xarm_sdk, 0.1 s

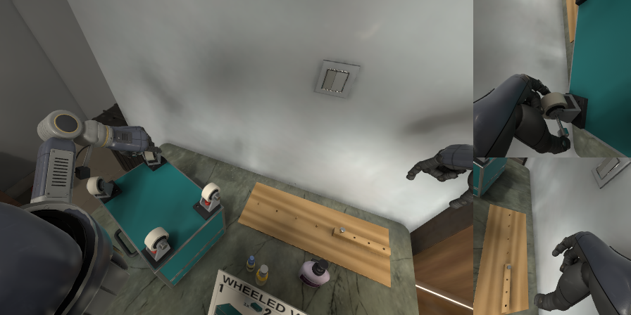R 499 -276 361, 0 0 -100, 55 84 0, 48, tips 15 4 124, 15 90 125, 6 44 74, -10 40 66, -21 39 59. L 442 481 249, 43 25 -87, -49 87 1, 51, tips 15 -2 124, 15 -92 126, 6 -44 74, -10 -40 66, -21 -39 60. Base. Camera 107 29 739, 63 24 -74, 36 -93 0
right.set_servo_cartesian([499.5, -276.1, 361.2, 179.8, 0.1, 146.6])
right.set_gripper_position(427)
right.move_thumb(15.3, 3.6, 124.3)
right.move_index(15.1, 90.0, 125.3)
right.move_middle(6.1, 43.7, 74.4)
right.move_ring(-10.2, 39.8, 65.9)
right.move_little(-21.4, 39.3, 59.5)
left.set_servo_cartesian([441.9, 480.6, 249.0, 179.6, 30.0, -151.1])
left.set_gripper_position(451)
left.move_thumb(15.0, -2.0, 124.3)
left.move_index(15.4, -92.1, 125.6)
left.move_middle(6.2, -43.7, 74.2)
left.move_ring(-9.8, -40.2, 66.2)
left.move_little(-21.4, -38.8, 59.7)
base.move(0.0, 0.0, 0.0)

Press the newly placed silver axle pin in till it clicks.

right.set_servo_cartesian([499.5, -276.4, 361.1, 179.7, 0.1, 146.6])
right.set_gripper_position(426)
right.move_thumb(15.3, 3.7, 124.3)
right.move_index(15.1, 90.1, 125.3)
right.move_middle(6.1, 43.7, 74.5)
right.move_ring(-10.3, 39.9, 66.6)
right.move_little(-21.0, 39.3, 59.5)
left.set_servo_cartesian([441.8, 480.3, 249.3, 179.7, 30.0, -151.0])
left.set_gripper_position(360)
left.move_thumb(15.5, -15.0, 124.3)
left.move_index(15.9, -80.3, 126.1)
left.move_middle(6.2, -43.7, 73.1)
left.move_ring(-9.8, -40.2, 66.0)
left.move_little(-21.3, -39.2, 58.7)
